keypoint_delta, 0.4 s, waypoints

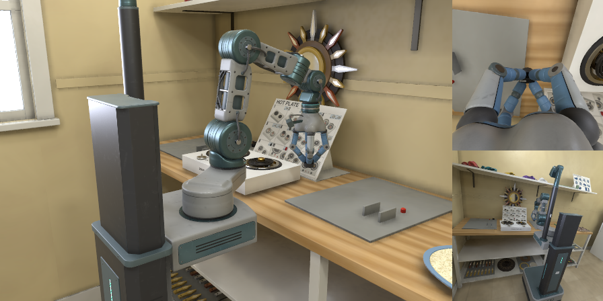R 276 374 1326, 1 100 0, 12 0 99, 15, tips 0 -18 154, 17 0 154, 0 17 154, -17 0 155. Base. Camera 505, 0 25 97, 100 2 0

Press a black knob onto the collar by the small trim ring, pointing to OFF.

R415493527510499518488499485t500518490i474500482m500474482r528500482 B500500500
